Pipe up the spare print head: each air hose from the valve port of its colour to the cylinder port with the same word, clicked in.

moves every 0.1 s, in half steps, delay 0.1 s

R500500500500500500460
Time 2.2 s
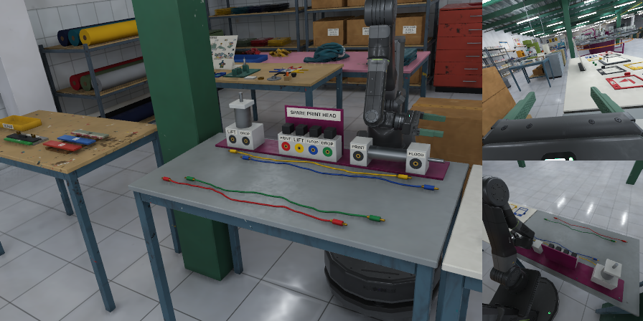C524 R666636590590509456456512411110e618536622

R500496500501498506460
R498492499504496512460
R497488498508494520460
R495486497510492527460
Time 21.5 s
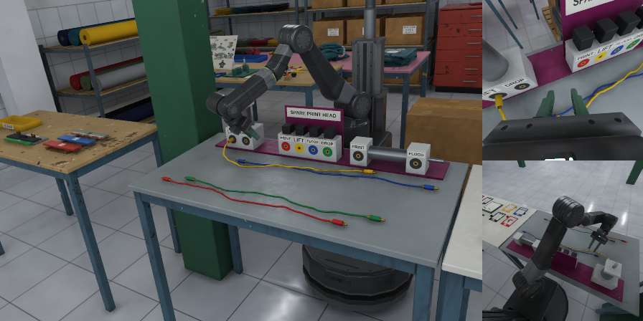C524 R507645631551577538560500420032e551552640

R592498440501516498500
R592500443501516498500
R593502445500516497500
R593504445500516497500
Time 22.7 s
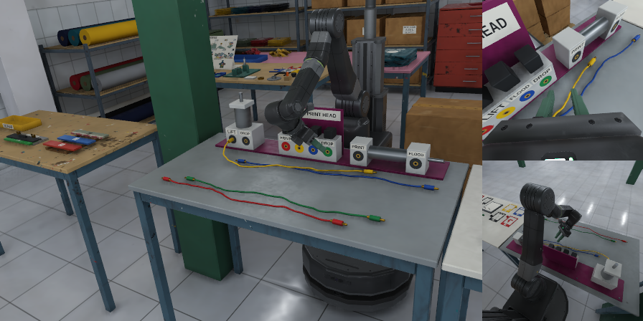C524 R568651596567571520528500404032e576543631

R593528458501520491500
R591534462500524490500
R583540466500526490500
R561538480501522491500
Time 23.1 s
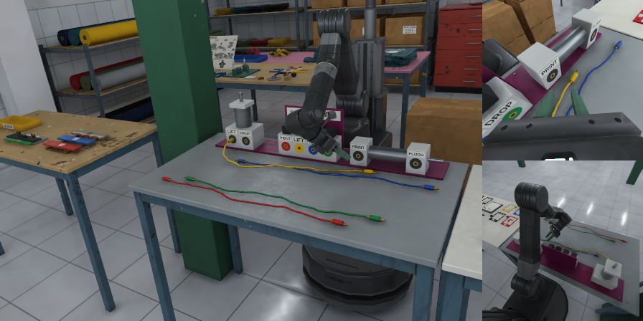C524 R588658587574567509512500401032e581544626

R537530489500516493500
R517516497
hold
hold
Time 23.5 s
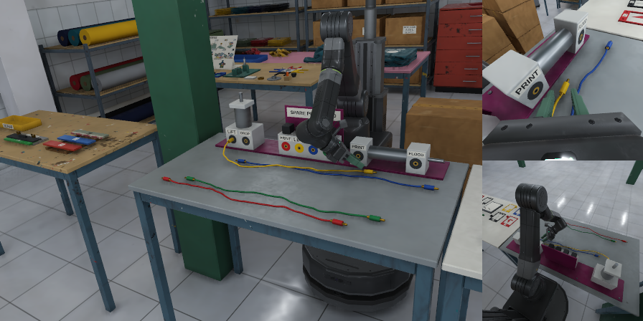C524 R593663586577564504505500400032e581546623

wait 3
R499500502
R499502502
hold
hold
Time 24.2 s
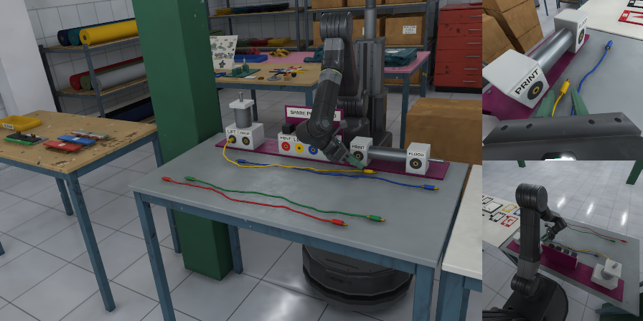C524 R593663586577564504505500400032e580546623

hold
R516514502500500507500
R529528501500498514500
R530528502499498512500
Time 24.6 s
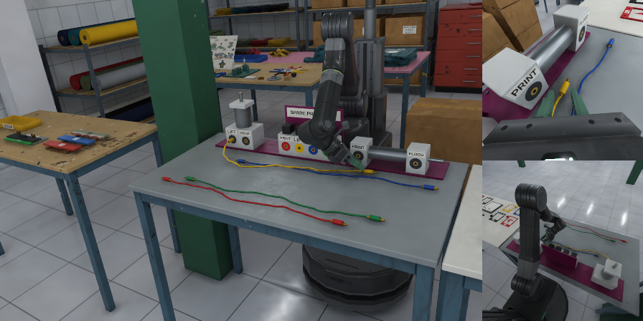C524 R596666586573568504505500400032e583546622

R522522503
R513514502
R509506501
R504502501
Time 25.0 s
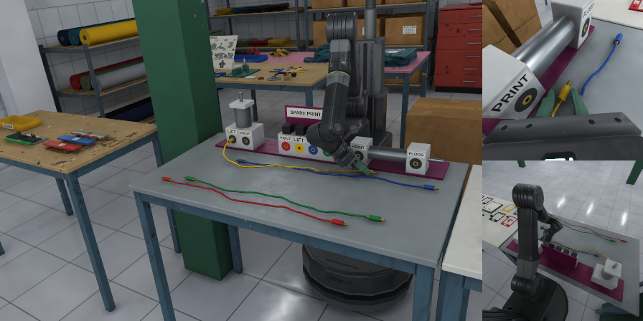C524 R599670586572569504505500400032e585547620

hold
hold
R500498503500500500468
hold
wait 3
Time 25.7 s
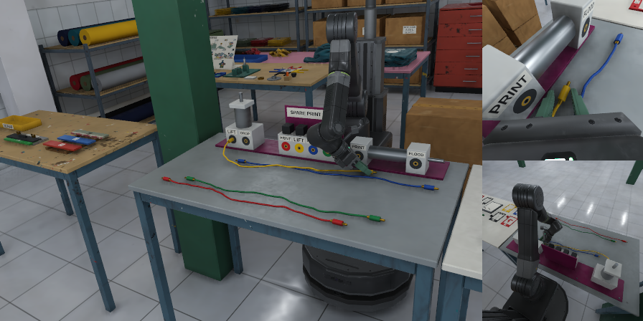C524 R599670586572569504505500400024e585547620

hold
hold
hold
hold
R496482502500498500500
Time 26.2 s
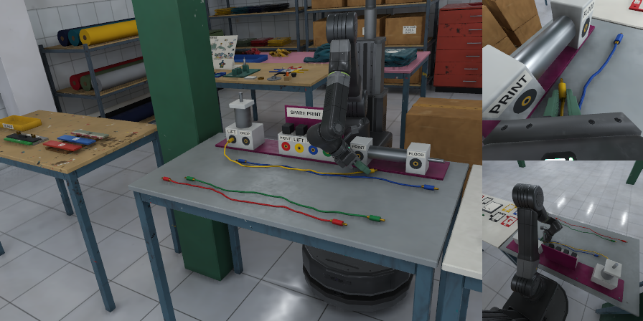C524 R599670586572569504505500400014e585547620

R488464504500494500500
R466454513500482500500
R445452520500468500500
R423456526500462500500
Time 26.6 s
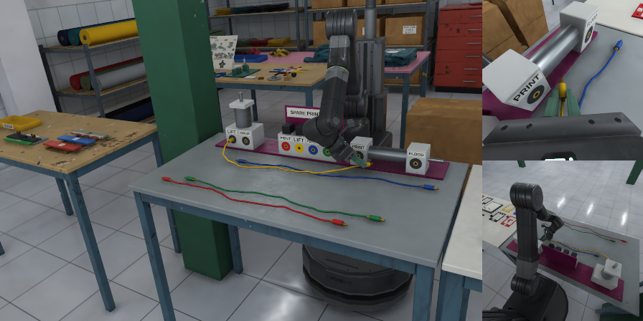C524 R592661588571570513519500402014e584544624

R408464530500464500500
R400476534500466500500
R399484536500466500500
R399490539500468500500
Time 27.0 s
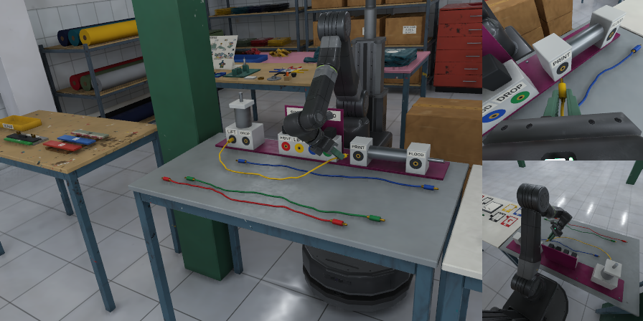C524 R571655595565569531543500410014e577547624

R397494542500468500500
R398498548500466500500
R401504550500466503500
R409510556500464503500
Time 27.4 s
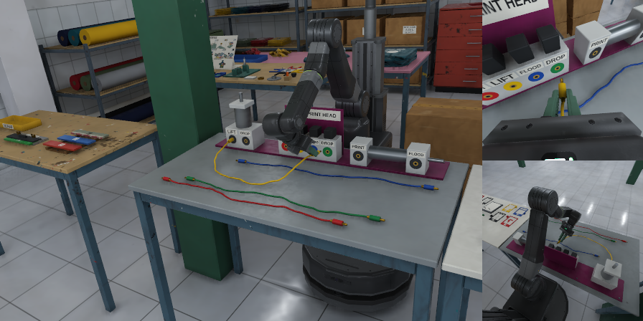C524 R546655605554570547566500425014e568551623

R421514559500462500500
R446516562500462500500
R469518561499464502500
R491514547499478502500
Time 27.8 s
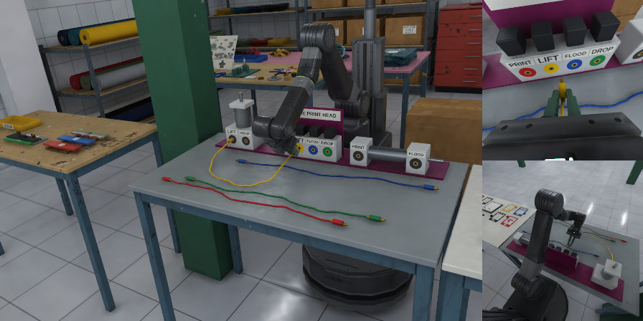C524 R536658617541570558582499443014e564553624

R505510531502492501500
R507506515
hold
hold
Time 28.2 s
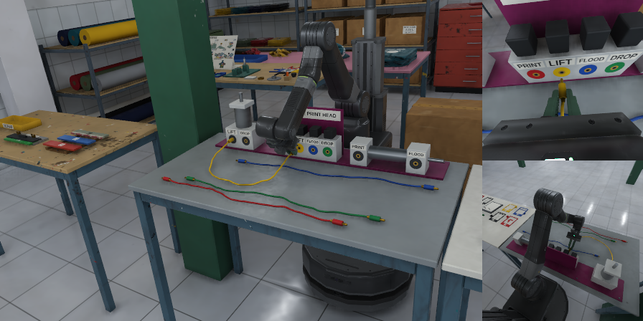C524 R536659621539570560584500446014e565552624

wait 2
R504498505509500494500
R506498509516500487500
R507498510514500490500
R509498511
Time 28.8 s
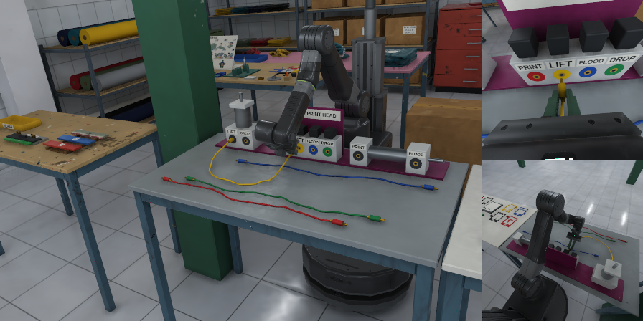C524 R537659622543562566584500446014e562555622

R511498515
R511498515
R511500515
R510500514
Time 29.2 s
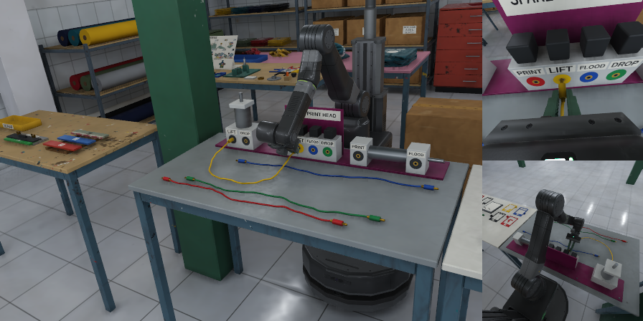C524 R538659624542562566584500446014e563554623

hold
R510498514
hold
R506498509
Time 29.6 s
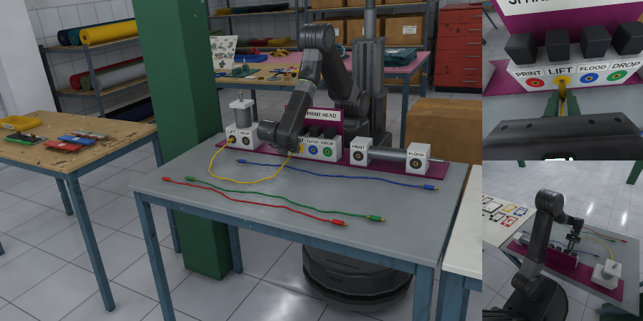C524 R539659625543563565584500445014e564553624

hold
hold
R507498510
R510498517
R512498521502500497500
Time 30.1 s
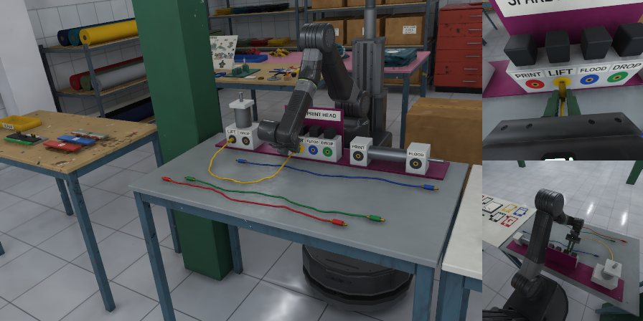C524 R540659626542563565584500446014e564553624

R516500526505500496500
R519500528
R518500527
hold
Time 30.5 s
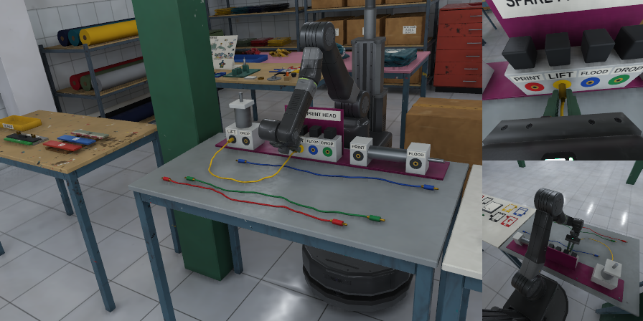C524 R540659627542563565584500446014e565551625

hold
R507500510505500496500
R498500496504500498500
R496500495
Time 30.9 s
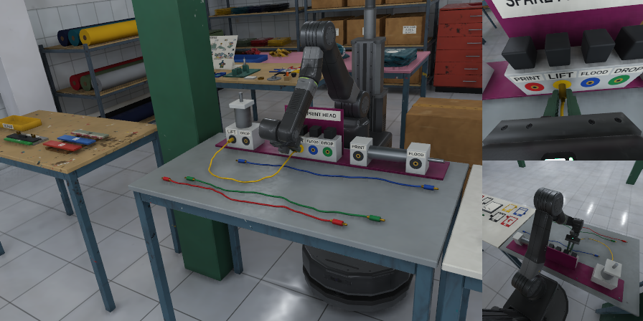C524 R540659627542563565584500446014e564552624

R496500495
hold
hold
R500500500
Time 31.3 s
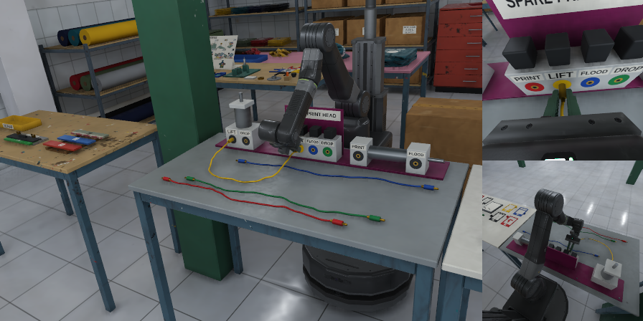C524 R540659627543561566584500445014e564553624

R500498503499500502518
hold
hold
hold
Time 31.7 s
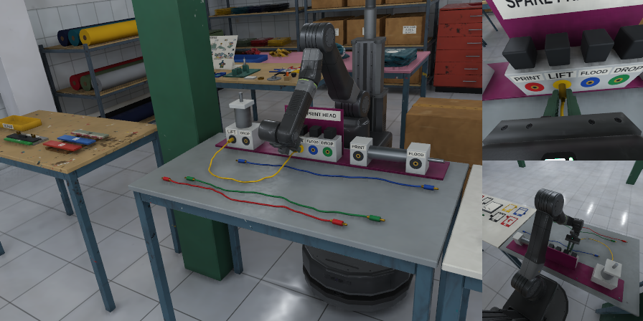C524 R540659627543562566584500445014e564553624

hold
hold
R503500502
hold
hold
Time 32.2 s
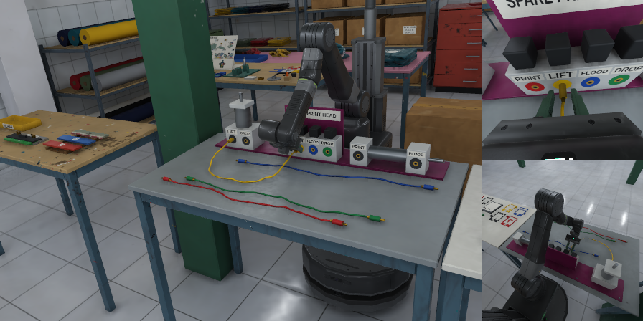C524 R540659627543562566584500445032e564553624

hold
R496484488
R495468472500504500500
R506458457498518499500
R520458448497530500500
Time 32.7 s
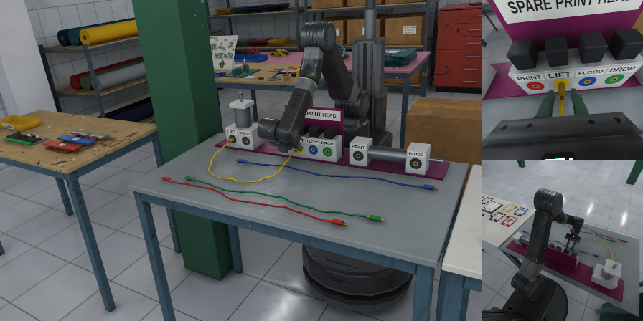C524 R540655623545562565582500443032e565552625

R536460442499536502500
R551466435499538502500
R565472433499538502500
R574478430500538500500
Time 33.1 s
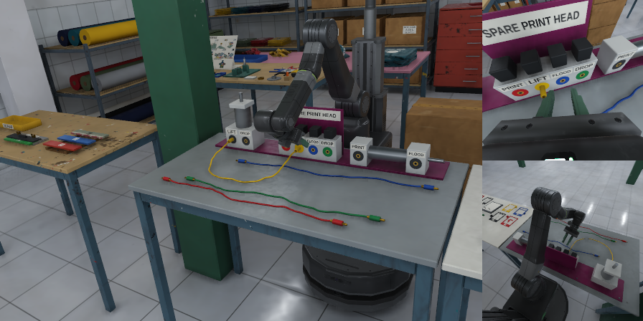C524 R551646607561564548561500421032e569549626

R582484429498536499500
R587488429497536500500
R591492434499534502500
R592498435499534502500
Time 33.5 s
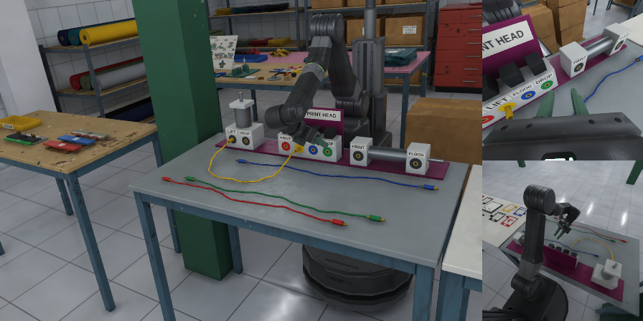C524 R566644594570564532542500409032e576545627

R592504435499534502500
R591504437499532502500
R592508440499532502500
R592512443499532502500
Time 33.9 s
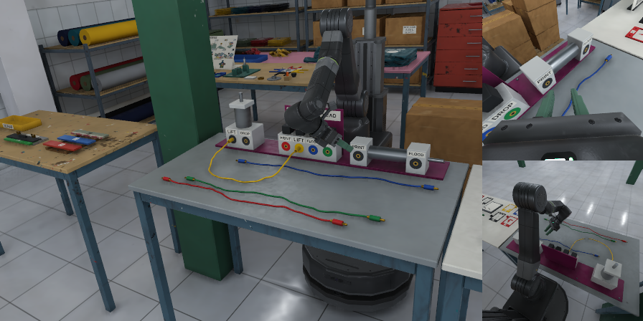C524 R589645578575565512516500401032e585542627

R592516443500532500500
R592520443500532500500
R589524443499534502500
R587526446498536503500
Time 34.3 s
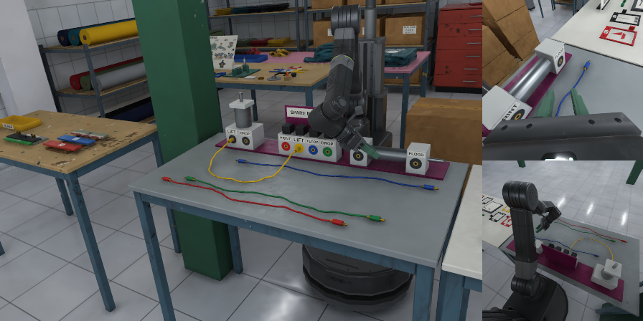C524 R609649565575566495492501400032e593541626

R585530450499538502500
R581536452499538502500
R568542455500538503500
R557542462500536503500
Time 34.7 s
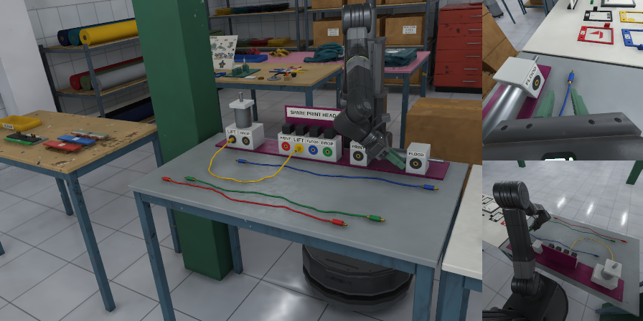C524 R625655555571566477469500405032e601542624

R540538474499532502500
R523532485499526502500
R509518494
hold
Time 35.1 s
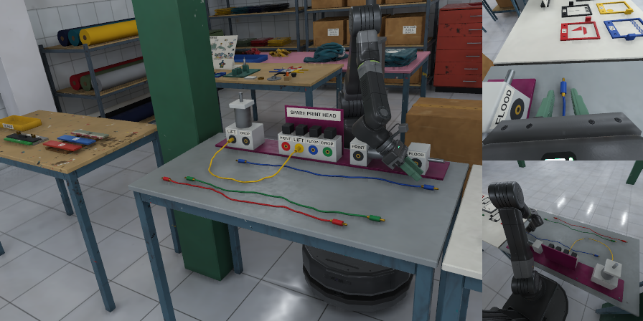C524 R632663550564567462449500414032e605543621

hold
hold
hold
R511514495500506500500
R524528487500510500500
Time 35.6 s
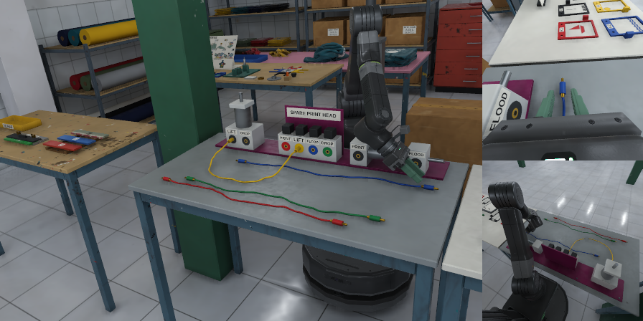C524 R633664549563567461448500415032e605544620

R525530489
R517520493
R511512495
R506506499
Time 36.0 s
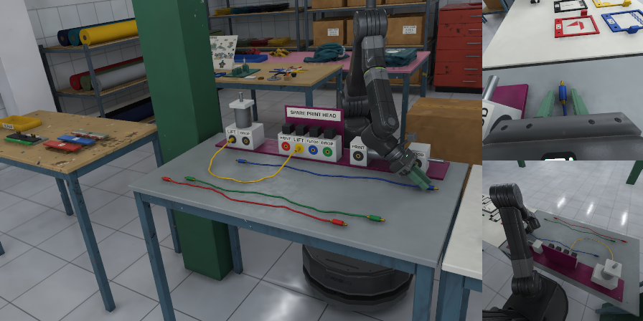C524 R638670547562567460445500416032e607547616

R502502501
hold
hold
R500498503500500500468
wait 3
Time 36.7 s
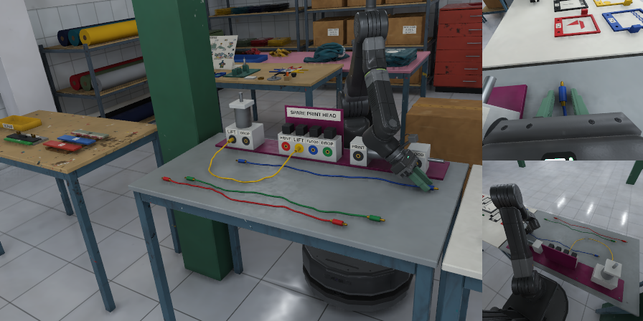C524 R638670547562567460445500416032e607547615

hold
hold
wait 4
R499496502
hold
